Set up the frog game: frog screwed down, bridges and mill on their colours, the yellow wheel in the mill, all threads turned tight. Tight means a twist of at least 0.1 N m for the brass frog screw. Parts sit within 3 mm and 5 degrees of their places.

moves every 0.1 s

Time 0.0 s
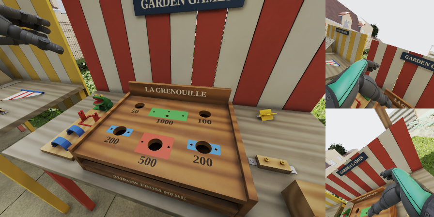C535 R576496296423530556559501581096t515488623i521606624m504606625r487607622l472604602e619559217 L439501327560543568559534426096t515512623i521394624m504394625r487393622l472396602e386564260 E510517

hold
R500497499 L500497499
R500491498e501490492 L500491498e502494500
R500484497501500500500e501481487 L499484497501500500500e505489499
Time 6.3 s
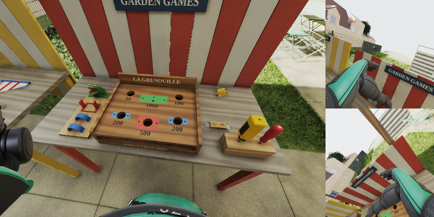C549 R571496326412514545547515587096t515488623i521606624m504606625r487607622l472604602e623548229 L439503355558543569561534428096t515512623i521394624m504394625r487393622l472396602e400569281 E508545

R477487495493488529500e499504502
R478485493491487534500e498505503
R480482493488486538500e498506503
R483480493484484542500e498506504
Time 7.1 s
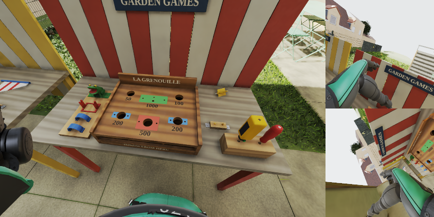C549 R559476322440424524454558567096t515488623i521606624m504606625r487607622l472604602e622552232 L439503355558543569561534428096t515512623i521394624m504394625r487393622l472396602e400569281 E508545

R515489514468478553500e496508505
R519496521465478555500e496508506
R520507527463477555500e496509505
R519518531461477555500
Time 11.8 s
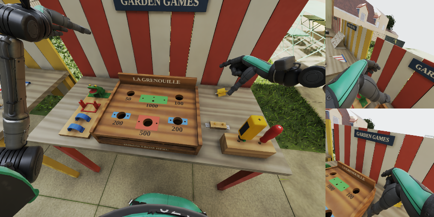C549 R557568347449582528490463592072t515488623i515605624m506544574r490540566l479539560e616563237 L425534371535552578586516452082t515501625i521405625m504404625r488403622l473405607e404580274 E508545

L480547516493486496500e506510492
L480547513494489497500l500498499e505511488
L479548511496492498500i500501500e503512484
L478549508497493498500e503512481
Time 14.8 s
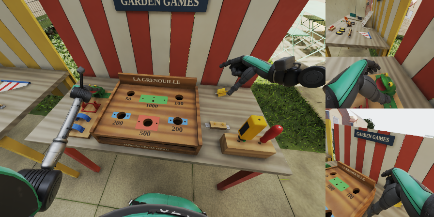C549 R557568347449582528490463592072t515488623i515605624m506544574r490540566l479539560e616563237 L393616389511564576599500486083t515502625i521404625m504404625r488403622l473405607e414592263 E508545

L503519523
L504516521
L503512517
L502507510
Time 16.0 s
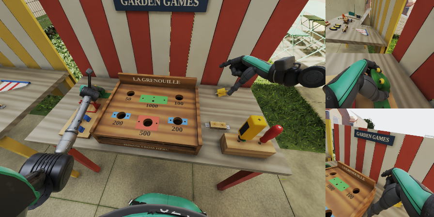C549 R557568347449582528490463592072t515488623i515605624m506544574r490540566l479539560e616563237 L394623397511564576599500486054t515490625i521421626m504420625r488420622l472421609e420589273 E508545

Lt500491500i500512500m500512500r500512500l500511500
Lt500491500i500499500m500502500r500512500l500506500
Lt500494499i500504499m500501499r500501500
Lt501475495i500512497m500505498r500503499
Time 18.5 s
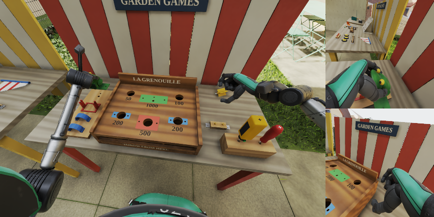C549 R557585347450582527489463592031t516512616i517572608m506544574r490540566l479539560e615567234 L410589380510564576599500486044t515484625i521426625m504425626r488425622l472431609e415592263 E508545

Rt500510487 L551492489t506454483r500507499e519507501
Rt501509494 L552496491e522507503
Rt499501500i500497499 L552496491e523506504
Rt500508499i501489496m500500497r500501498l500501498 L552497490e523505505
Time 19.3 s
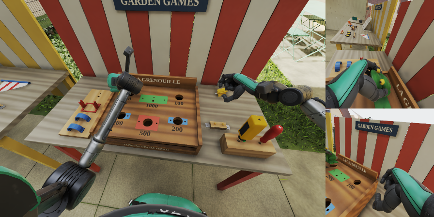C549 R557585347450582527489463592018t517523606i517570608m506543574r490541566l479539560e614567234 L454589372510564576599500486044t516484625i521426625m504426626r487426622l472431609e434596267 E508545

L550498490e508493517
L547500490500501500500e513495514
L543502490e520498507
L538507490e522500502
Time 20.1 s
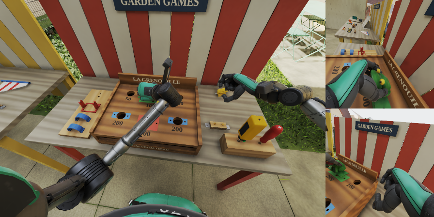C549 R557585348450582527489463592018t517524607i517570608m506543574r490541566l479539560e614567234 L484596365511564576599501486044t516484625i521426625m504426626r487426622l472431609e446594271 E508545

hold
L500498499
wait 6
R500499499 L499497498t504454483r501507498
hold
hold
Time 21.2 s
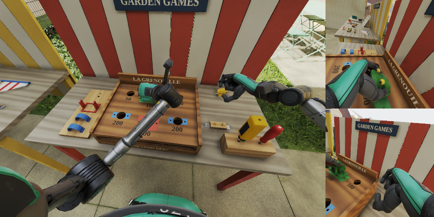C549 R557585347450582527489463592018t517524607i517570608m506543574r490541566l479539560e614567234 L484596365511564576599500485044t516484625i521426625m504426626r488426622l472431609e447595271 E508545

R500499499
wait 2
R500499499 L500499500
L501501501500500501500
L501502501
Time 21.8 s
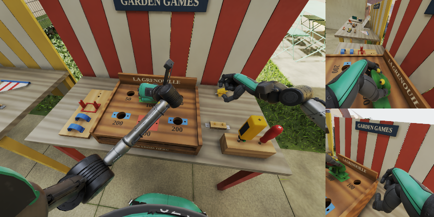C549 R557585347450582527489463592018t517524607i517570608m506543574r490541566l479539560e615567234 L484597365510565576599501485044t516484625i521426625m504426626r488426621l472431609e447595271 E508545

L500503501501501501500
L500502501
L500502500
L500501500
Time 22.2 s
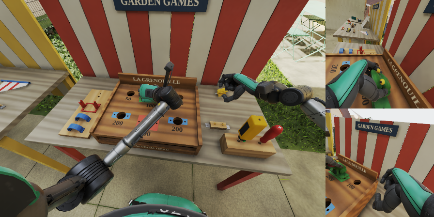C549 R557585347450582527489463592018t517524607i517570608m506543574r490541566l479539560e615567234 L484598366511564576599502485044t516484625i521426625m504426626r488426621l472431609e447595270 E508545

L500501499
L500501499
L500501499t503454483
L500501499
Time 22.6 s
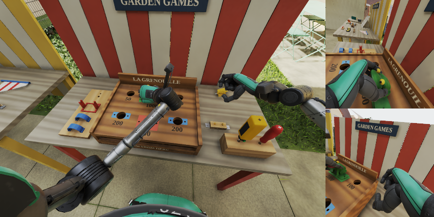C549 R557585347450582527489463592018t517524607i517570608m506543574r490541566l479539560e615567234 L484600366511564576599502485044t515484625i521426625m504426626r488426621l472431609e447595270 E508545

L500501499
L500502499
L500503498
L500503498
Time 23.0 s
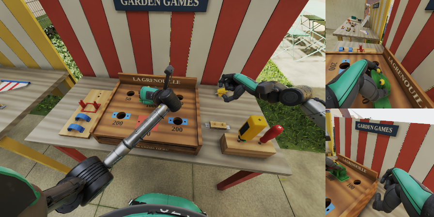C549 R557585347450582527489463592018t517524607i517570608m506543574r490541566l479539560e615567234 L484602366511564576599502485044t515484625i521426625m504426626r488426622l472431609e446595269 E508545

L500502499
L500501499
hold
hold
L500498499
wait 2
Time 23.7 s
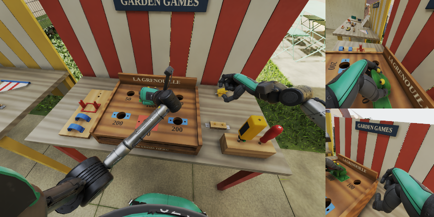C549 R557585347450582527489463592018t517524607i517570608m506543574r490541566l479539560e615567234 L484603366511564576599502485044t516484625i521426625m504426626r488426621l472431609e446595269 E508545

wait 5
Rt500501500 Lt502456484i500526493r500506499
R503502500500504498500t501505500i501495500 L500499499t500478496i500513498m500507498r500503500
R506505502499508496500 Lt500501500i499500500m500500501r501500500
R508509503499512493500 Li499499500m500499500r500499500l500499500
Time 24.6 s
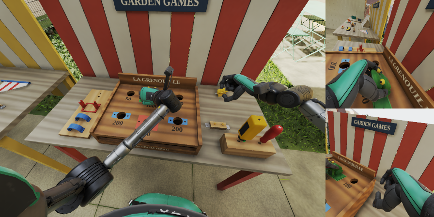C549 R559587348455584530495464593012t518528607i518566608m506543574r490541566l479539560e614568234 L484602366511564576599502485047t515486625i521425626m504425626r488425622l472431609e446595269 E508545

R510511504499514491500t500502500i500497500 Lt500501500i500498500m500498500r500498500l500498500
R512511505499516491500 Lt500501500i500498500r500498500l500497500
R512511505500517491500t500502500i500498500 L500499498t500502500i500497500m500497500r500497500l500496500
R512512504500517490500t500500499i500498499 L498493490t500507499i500492499m500492499r500492500l500486500
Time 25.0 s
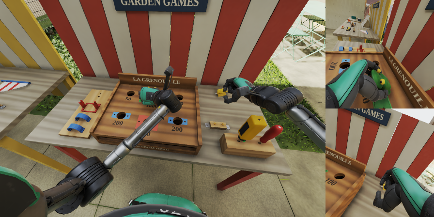C549 R565592351475589537513465593009t518530607i518564608m506543574r490541566l479539560e610573234 L484602365511564576599502485051t515488625i521422626m504422626r488422622l472427609e446595269 E508545

R511511503499517490500t500507497i501492497m500500497r500500498l500500498 L497487482t500509499i500488499m500488499r500487500l500482500
R509512501499517490500t500500499i500499500m500500499r500499500l501500500 L495482476t500512499i500484499m500484499r500483500l501483499
R508512499499517491500t501506498i501495498m500500498r500500498l501500499 L493480475500501501500t500511500i500487500m500487500r500486500l501489497
R507511497497517494500t500498502i499504502m500500502r500500501l500500501 L490481479500503503500t500507500i500493500m500493500r500493500l500492497
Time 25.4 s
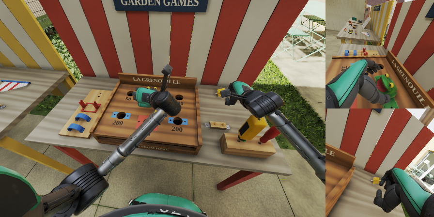C549 R570597351496592540532464588003t518534605i518559606m506543572r490540565l479539559e604581236 L482594356511564576599503483082t515501624i521404625m504405625r488404622l473408608e444597265 E508545

R505509496495517498500 L486484484499506504500
R504508496494518501500 L482487488498510507500e469499495
R504508495494518501500 L478488492498514509500
R503508494494518501500 L475489493498515510500
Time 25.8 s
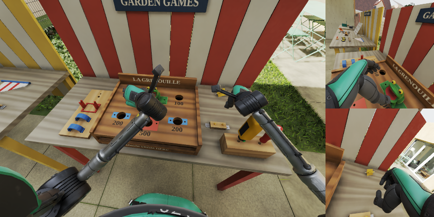C549 R573601349504595532555471579007t517531607i518563608m506543574r490540566l478539560e596586240 L474589351517567572593513467084t515503624i521404625m504404625r488403622l472403606e431597263 E508545

R503508493494518502500 L473489494498515511500
R503508492494518502500 L473489494498516511500
R502508491494517502500 L473489494498516511500
R502508491493517502500 L473489494498515511500e453480489
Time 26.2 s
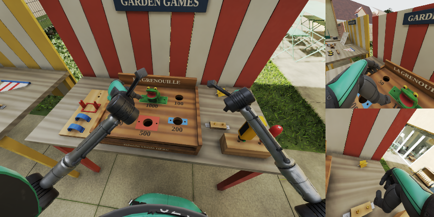C549 R574605345508597522574480564007t517531607i518563608m506543574r490540566l478539560e589589244 L462584348521573565580526445084t515503624i521404625m504404625r488403622l472403606e413593258 E508545

R503507491493518502500 L473489495498515510500
R503508492494518502500 L474489495498514510500
R502509492494518502500e487501513 L476490495498513509500
R502509493494518502500 L482492496499510507500
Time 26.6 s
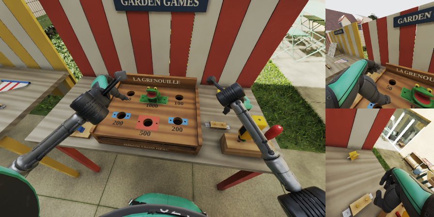C549 R575608341508599510590488543007t517531607i518563608m506543574r490540566l478539560e583590250 L452580346524578558562534429084t515503624i521404625m504404625r488403622l472403606e394581252 E508545

R502510493494517502500 L489495497499507505500
R503514493495515501500 L495497499
R503522492496511501500
R502532494497506501500
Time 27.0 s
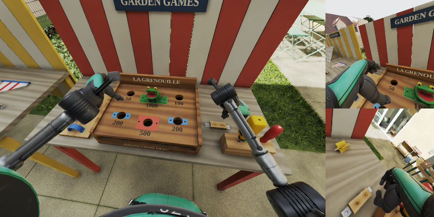C549 R576616337507600502597493525007t517531607i518563608m506543574r490540566l478539560e577591252 L450579345524579556558535426084t515503624i521404625m504404625r488403622l472403606e389577250 E508545

R501539496
R500535498
R500526499
R500513500
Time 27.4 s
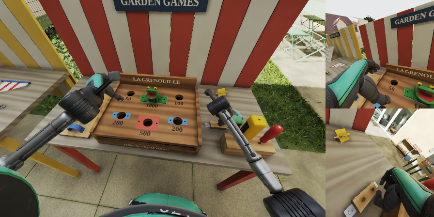C549 R576630337507600501597493524007t517531607i518563608m506543574r490540566l478539560e575594249 L450579345524579557558535427084t515503624i521404625m504404625r488403622l472403606e389577250 E508545

R500504499
hold
hold
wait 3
R501500501 L500500500
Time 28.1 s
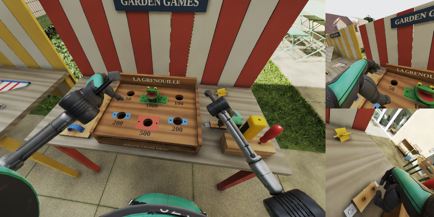C549 R576630337507600501597493524007t517531607i518563608m506543574r490540566l478539560e575594249 L450579345524579557558535427084t515503624i521404625m504404625r488403622l472403606e389577250 E508545

hold
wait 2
R499500501
R499502502
R499504502
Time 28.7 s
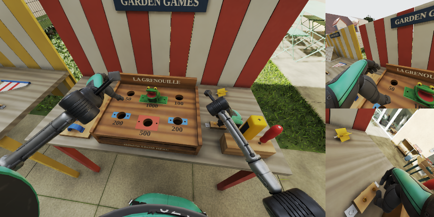C549 R576631337507600501597493524007t517531607i518563608m506543574r490540566l478539560e575594249 L450579345524579557558535427084t515503624i521404625m504404625r488403622l472403606e389577250 E508545

R499504502
R499504503
R499504503
R499504502
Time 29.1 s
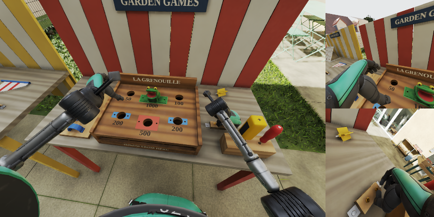C549 R576633339507600501597493524007t517531607i518563608m506543574r490540566l478539560e574594250 L450579345524579557558535427084t515503624i521404625m504404625r488403622l472403606e389577250 E508545

R499503502
R499503502
R499504501
R500504500
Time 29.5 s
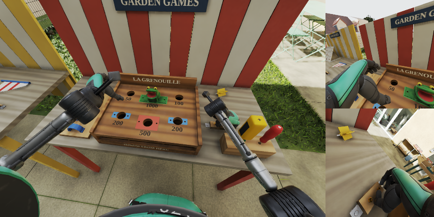C549 R575634339507600501597493524007t517531607i518563608m506543574r490540566l478539560e573594250 L450579345524579557558535427084t515503624i521404625m504404625r488403622l472403606e389577250 E508545

R500504500
R500503500
R500503500e503499501
R500500500
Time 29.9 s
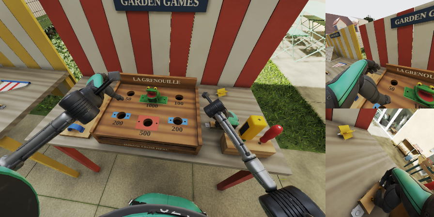C549 R575636340507600501597493524006t517532606i518563608m506543574r490540566l478539560e573594251 L450579345524579557558535427084t515503624i521404625m504404625r488403622l472403606e389577250 E508545

Re498501499
hold
hold
Rt500499500
hold
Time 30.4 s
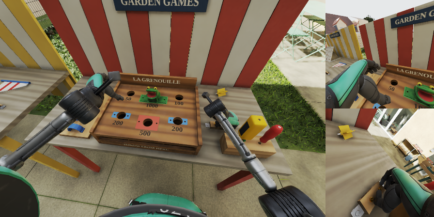C549 R575636339507600501597493524007t517531606i518563608m506543574r490540566l478539560e573594250 L450579345524579557558535427084t515503624i521404625m504404625r488403622l472403606e389577250 E508545

hold
R500500499
Rt500503501i500496500
Rt500505500i501495500
Ri501495500
Rt500503500i501494500
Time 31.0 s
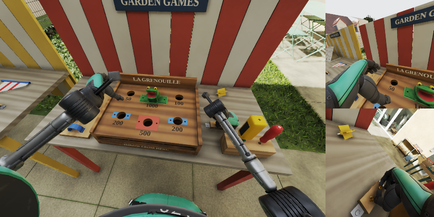C549 R575636339507600501597493524001t517535606i519559608m506543574r490540566l478539560e573594250 L450579345524579557558535427084t515503624i521404625m504404625r488403622l472403606e389577250 E508545

Rt500501500i500495500
R501501499t500498500i500498499m500500499
Rt500498499i500500498m500500498r500500498l501500498
R500501500m500500497r500500497
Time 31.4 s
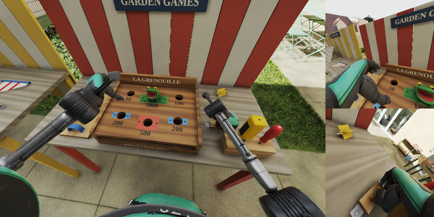C549 R576636339507600501597493524002t517533606i519557607m506543573r490540565l479539559e573594250 L450579345524579557558535427084t515503624i521404625m504404625r488403622l472403606e389577250 E508545

Rt500501500i500498500l500500498
Rt500502500i500498500m500500498
Rl500500499
hold
